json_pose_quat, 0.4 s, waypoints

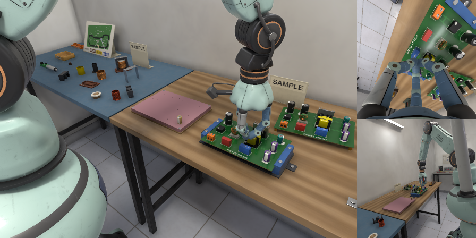R 415 -151 90, 0 0 -100, 98 20 0, 0, tips 0 -5 146, 3 5 146, -7 3 146. Base. Camera -7 -439 467, 49 67 -55, 78 -62 -6
{"arm": {"position": [0.415, -0.151, 0.090], "rotation": [0.001, 0.631, 0.776, 0.001], "gripper": 0.000, "thumb": [0.000, -0.005, 0.146], "index": [0.003, 0.005, 0.146], "middle": [-0.007, 0.003, 0.146]}, "base": [0.000, 0.000, 0.000]}

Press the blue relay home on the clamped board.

{"arm": {"position": [0.428, -0.142, 0.145], "rotation": [0.000, 0.633, 0.774, 0.000], "gripper": 0.072, "thumb": [0.000, -0.044, 0.146], "index": [0.038, 0.023, 0.147], "middle": [-0.039, 0.024, 0.147]}}
